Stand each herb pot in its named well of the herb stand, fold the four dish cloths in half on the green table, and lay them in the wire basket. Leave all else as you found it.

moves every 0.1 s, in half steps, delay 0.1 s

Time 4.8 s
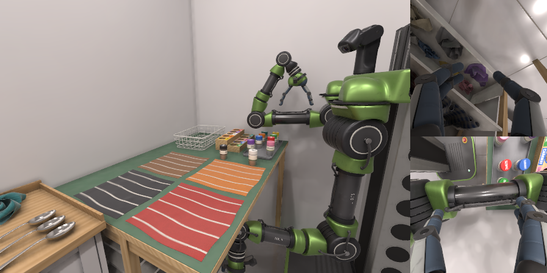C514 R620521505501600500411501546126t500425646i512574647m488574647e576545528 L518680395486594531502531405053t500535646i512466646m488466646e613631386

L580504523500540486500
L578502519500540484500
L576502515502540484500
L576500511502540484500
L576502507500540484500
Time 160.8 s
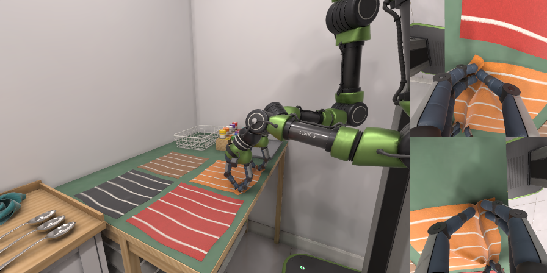C514 R552581438500600500579499438013t500486643i512512645m488518647e649530448 L525581396500600500409500541000t500505645i512490646m488492647e603528330

Rm500491498
Ri500498500
Rt500502500m500492499
Ri500498500
hold
Rt500502499i500498499m500493498
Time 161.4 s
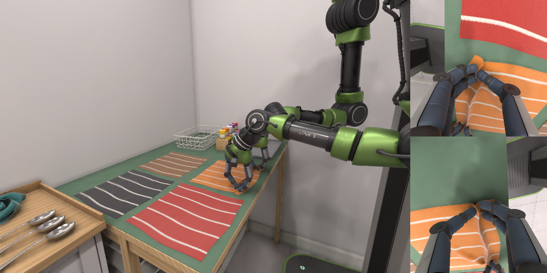C514 R552581438500600500579500438006t500488643i512510645m488513646e649530448 L525581396500600500409500541000t500505645i512490646m488492647e603528330

Rt500504499i500497499m500491498
R499504503500500500500t500509496i500493497m500488496
Rt500509496i500492497m500488496
Rt500508496
Ri500493498m500491497
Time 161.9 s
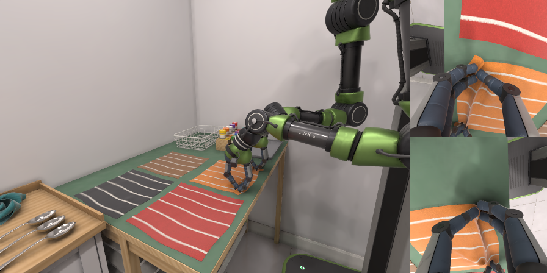C514 R552582438500600499579499438000t500492642i512506644m488506644e649530448 L525581396500600500409500541000t500505645i512490646m488492647e603528330

hold
Rt500508497
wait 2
R500494500i500493497 L500494500
R498486501 L498486501
R498478501m500491496 L498478501
R498472504t500509496 L497472502
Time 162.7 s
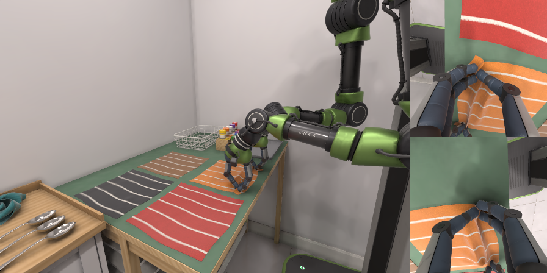C514 R552581438500600500579500438000t500492642i512505644m488505645e649530448 L525580396500600500409500541000t500505645i512490646m488492647e603528330

R498468504 L497470502
R497466502 L497468502
R497466502 L497468502
R497468502 L497468502
R497470502 L497472502
